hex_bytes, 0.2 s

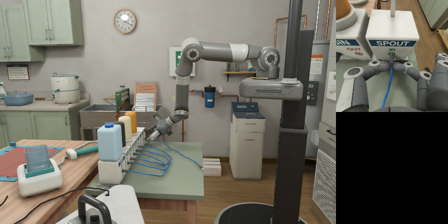R -133 502 1506, -75 65 15, 18 -2 98, 6, tips 0 -16 158, 30 116 165, 0 13 160, -30 116 163. Camera 1276, 0 21 98, 100 2 0

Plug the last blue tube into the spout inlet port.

8377FC833800800800FFF80080C7FA8008008008007E27EC8007E1813
